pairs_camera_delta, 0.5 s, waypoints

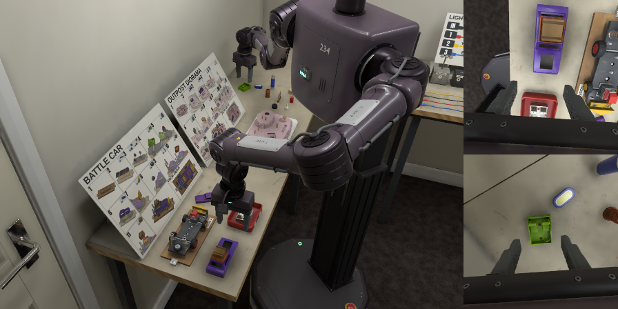R 61 -373 1884, 0 78 62, 74 42 -53, 60. L 4 196 1117, 1 78 63, -93 -22 29, 69. Base. Camera 946, 0 -78 -62

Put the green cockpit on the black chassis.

R: position x=+1 y=+36 z=+27 rotation rx=-0.1 ry=-0.6 rz=-0.1 grip=-2 | L: position x=+0 y=+0 z=+0 | base forward=+0 left=+0 turn_left=+0.0
